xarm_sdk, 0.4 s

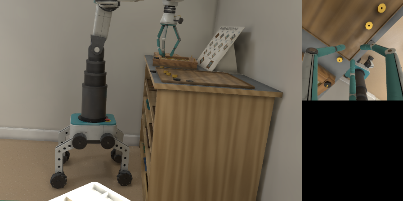R 328 -449 893, 0 1 -100, -100 0 0, 47, tips 0 -30 200, 25 15 200, -26 15 200. Base. Camera -105 -1951 1016, 24 94 -23, 97 -22 8
arm.set_servo_cartesian([328.4, -448.7, 892.8, -180.0, 0.4, -90.1])
arm.set_gripper_position(226)
arm.move_thumb(0.0, -29.7, 199.5)
arm.move_index(25.4, 15.1, 199.6)
arm.move_middle(-25.7, 14.9, 199.7)
base.move(0.0, 0.0, 0.0)

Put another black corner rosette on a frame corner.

arm.set_servo_cartesian([321.3, -563.0, 893.1, -179.9, -0.1, -90.3])
arm.set_gripper_position(227)
arm.move_thumb(0.0, -30.1, 199.3)
arm.move_index(25.4, 15.0, 199.6)
arm.move_middle(-25.6, 14.9, 199.7)
base.move(0.0, -0.1, 0.0)
